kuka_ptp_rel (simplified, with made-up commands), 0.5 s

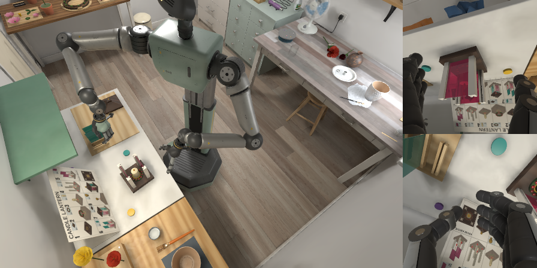R joints 94 62 -119 119 -61 -25 47, 469 -329 1017, 25 -7 -97, -9 99 -10, 20, tips 0 -20 145, 23 18 147, 0 18 147, -23 18 147. L joints 24 41 -57 124 -55 -52 -14, 403 46 969, 35 -37 -86, 76 65 4, 126, tips 0 76 145, 23 -74 147, 0 -74 147, -23 -74 147. Torso joints 922. Base. Camera 819 434 2105, -49 -21 -84, -44 90 3

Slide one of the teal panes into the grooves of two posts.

R: PTP_REL {A1 -2.92, A2 13.46, A3 -0.58, A4 -8.80, A5 3.63, A6 6.46, A7 6.67}
R: GRIP(20.2)
L: PTP_REL {A1 -0.04, A2 0.01, A3 0.01, A4 -0.11, A5 0.14, A6 0.07, A7 -0.18}
